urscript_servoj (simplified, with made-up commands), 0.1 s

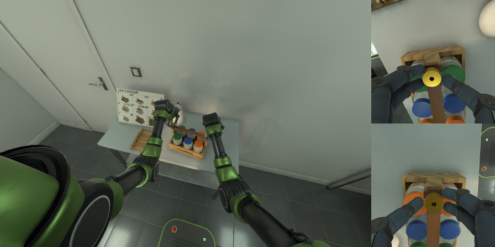R joints -25 29 76 -18 -69 -153, 662 11 195, 0 0 -100, -100 2 0, 27, tips 0 -22 145, 12 21 147, -12 22 146. L joints 7 28 78 18 -70 152, 695 262 197, 0 0 -100, 94 -35 0, 24, tips 0 21 144, 12 -20 146, -12 -20 146. Torso joints 773. Base. Head 15 49. Camera 111 20 935, 63 17 -76, 26 -97 0
right: servoj([-0.4328, 0.5148, 1.3208, -0.3100, -1.1989, -2.6763])
right: rq_move(201)
right: set_thumb([0.000, -0.022, 0.145])
right: set_index([0.012, 0.021, 0.147])
right: set_middle([-0.012, 0.022, 0.146])
left: servoj([0.1218, 0.4882, 1.3682, 0.3227, -1.2285, 2.6514])
left: rq_move(206)
left: set_thumb([0.000, 0.021, 0.144])
left: set_index([0.012, -0.020, 0.146])
left: set_middle([-0.012, -0.020, 0.146])
set_torso([0.773])
set_base([0.000, 0.000, 0.0000])
set_head([0.2579, 0.8588])

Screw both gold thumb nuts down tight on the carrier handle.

right: servoj([-0.4317, 0.5141, 1.3225, -0.3085, -1.1985, -2.6746])
right: set_middle([-0.012, 0.021, 0.146])
left: servoj([0.1214, 0.4888, 1.3650, 0.3225, -1.2268, 2.6512])
left: rq_move(204)
left: set_thumb([0.000, 0.022, 0.145])
left: set_index([0.012, -0.021, 0.147])
set_base([0.000, 0.000, 0.0003])
set_head([0.2565, 0.8593])
